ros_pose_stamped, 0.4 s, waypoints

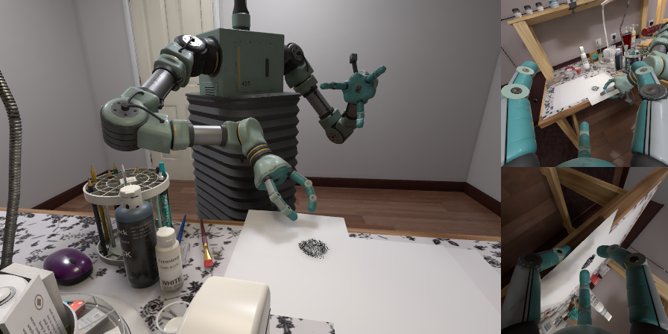R 521 -210 20, 80 0 -60, 60 -6 80, 45, tips 0 -31 147, 26 15 147, -26 15 147. L 460 51 257, 45 -89 -7, -85 -46 25, 142, tips 0 82 147, 71 -41 147, -71 -41 147. Camera 878 -599 302, -76 56 -32, 60 80 -2
right_pose: {position: {x: 0.5208, y: -0.2104, z: 0.0205}, orientation: {x: 0.652, y: 0.614, z: 0.323, w: 0.307}}
right_gripper: {position: 0.0447}
right_thumb: {thumb_x: 0.0000, thumb_y: -0.0308, thumb_z: 0.1468}
right_index: {index_x: 0.0259, index_y: 0.0151, index_z: 0.1470}
right_middle: {middle_x: -0.0262, middle_y: 0.0155, middle_z: 0.1469}
left_pose: {position: {x: 0.4598, y: 0.0514, z: 0.2573}, orientation: {x: 0.668, y: -0.299, z: 0.531, w: 0.427}}
left_gripper: {position: 0.1421}
left_thumb: {thumb_x: 0.0000, thumb_y: 0.0820, thumb_z: 0.1466}
left_index: {index_x: 0.0711, index_y: -0.0410, index_z: 0.1465}
left_middle: {middle_x: -0.0711, middle_y: -0.0411, middle_z: 0.1465}

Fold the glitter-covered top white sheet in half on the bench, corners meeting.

right_pose: {position: {x: 0.5217, y: -0.2115, z: 0.0248}, orientation: {x: 0.652, y: 0.614, z: 0.323, w: 0.306}}
right_gripper: {position: 0.0437}
right_thumb: {thumb_x: 0.0000, thumb_y: -0.0241, thumb_z: 0.1468}
right_index: {index_x: 0.0315, index_y: 0.0182, index_z: 0.1471}
right_middle: {middle_x: -0.0217, middle_y: 0.0130, middle_z: 0.1469}
left_pose: {position: {x: 0.4598, y: 0.0514, z: 0.2572}, orientation: {x: 0.668, y: -0.300, z: 0.531, w: 0.427}}
